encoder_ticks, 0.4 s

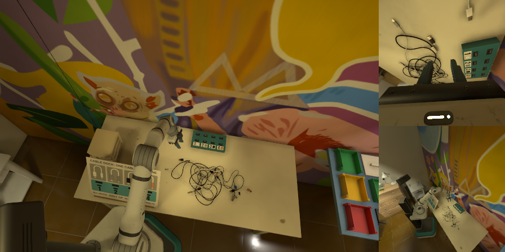R joints -26 50 81 -27 59 113, 648 190 888, 7 -40 -91, 95 31 -6, 37. Torso joints 511. Base. Camera 173 -166 2194, 41 26 -87, 62 -78 6
1753,2621,2966,1739,2718,3339,37,511,0,0,2048

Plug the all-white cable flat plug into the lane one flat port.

1668,2766,2840,1527,2725,3439,27,511,0,0,2048
